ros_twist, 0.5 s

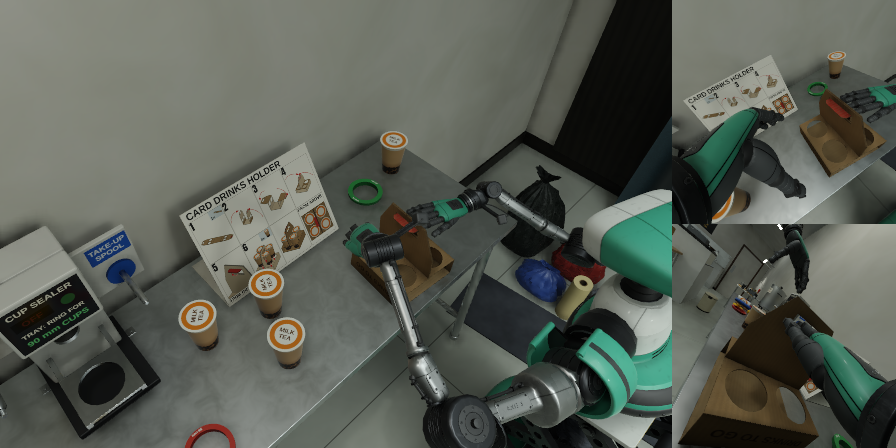R 563 42 119, 18 59 -79, 21 76 62, 30, tips 56 104 74, 27 144 97, 4 154 102, -18 145 97, -40 123 85. L 533 290 299, -5 -34 -94, -98 17 -1, 96, tips 14 11 123, 26 -111 122, 4 -117 124, -13 -115 118, -31 -109 99. Base. Camera 79 851 1233, 47 -44 -76, -68 -74 1

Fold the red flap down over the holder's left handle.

right_twist: {linear: {x: -0.014, y: -0.079, z: 0.001}, angular: {x: 0.00, y: 0.00, z: 0.00}}
right_gripper: {position: 0.030}
right_thumb: {thumb_x: 0.000, thumb_y: 0.000, thumb_z: 0.000}
right_index: {index_x: 0.000, index_y: 0.000, index_z: 0.000}
right_middle: {middle_x: 0.000, middle_y: 0.000, middle_z: 0.000}
right_ring: {ring_x: 0.000, ring_y: 0.000, ring_z: 0.000}
right_little: {little_x: 0.000, little_y: 0.000, little_z: 0.000}
left_twist: {linear: {x: 0.000, y: 0.000, z: 0.000}, angular: {x: 0.00, y: 0.00, z: 0.00}}
left_gripper: {position: 0.096}
left_thumb: {thumb_x: 0.000, thumb_y: 0.000, thumb_z: 0.000}
left_index: {index_x: 0.000, index_y: 0.000, index_z: 0.000}
left_middle: {middle_x: 0.000, middle_y: 0.000, middle_z: 0.000}
left_ring: {ring_x: 0.000, ring_y: 0.000, ring_z: 0.000}
left_little: {little_x: 0.000, little_y: 0.000, little_z: 0.000}
cmd_vel: {linear: {x: 0.000, y: 0.000}, angular: {z: 0.000}}
